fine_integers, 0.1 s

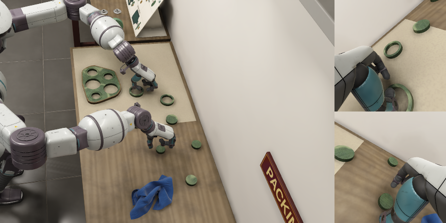R 854 -471 40, 0 0 -100, 99 -16 0, 47, tips 21 12 153, 21 105 155, 9 54 93. L 849 -97 19, -5 0 -100, -97 23 5, 13, tips 24 -35 133, 26 -82 135, 9 -54 93. Base. Camera 490 -1455 1456, 23 62 -75, 97 -24 10
85406,-47126,3952,-23875,-20411,-11,4695,2128,1216,15340,2131,10460,15493,853,5441,9271,84874,-9710,1904,19317,-24321,-528,1294,2391,-3481,13327,2580,-8181,13523,879,-5449,9259,0,0,0

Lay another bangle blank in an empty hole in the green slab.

85383,-47098,3960,-23896,-20415,-21,4737,2195,1155,15347,2137,10454,15496,855,5456,9256,84870,-9714,1652,19316,-24319,-529,1293,2394,-3583,13329,2583,-8024,13521,881,-5436,9184,12,1,2
